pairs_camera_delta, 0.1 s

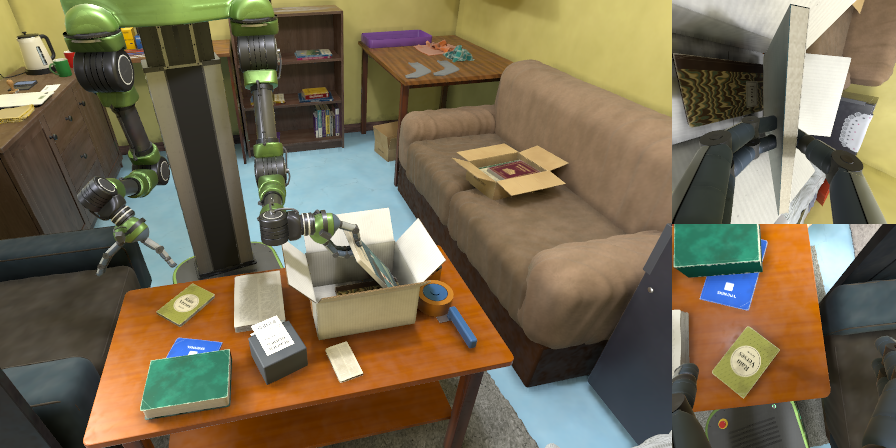R -562 133 1187, 6 98 18, -98 9 -15, 126, tips 0 -96 131, 12 95 133, -12 96 133. L 53 60 1160, 74 45 49, 64 -70 -33, 6, tips 0 10 144, 12 -14 144, -12 -13 144. Base. Camera 956, -2 -82 -58

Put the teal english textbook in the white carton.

R: position x=+0 y=+0 z=+0 thumb thumb_x=+0 thumb_y=+0 thumb_z=+0 index index_x=+0 index_y=+1 index_z=-1 middle middle_x=+0 middle_y=-1 middle_z=-1 | L: position x=+0 y=+17 z=+12 rotation rx=-0.3 ry=-0.4 rz=+0.5 grip=-6 thumb thumb_x=+0 thumb_y=-28 thumb_z=-19 index index_x=+0 index_y=+16 index_z=-6 middle middle_x=+0 middle_y=+14 middle_z=-5 | base forward=+0 left=+0 turn_left=+0.0
